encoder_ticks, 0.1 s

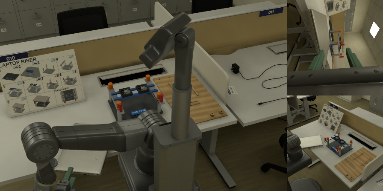R joints -99 79 79 123 -103 72, 154 339 72, 90 -45 1, 0 0 100, 56. Torso joints 534. Base. Camera -843 327 1213, 76 -24 -61, -32 -95 -2
922,2946,2952,3452,882,2870,56,534,0,0,2048

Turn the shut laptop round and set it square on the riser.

941,3018,2920,3439,910,2899,56,534,0,0,2048
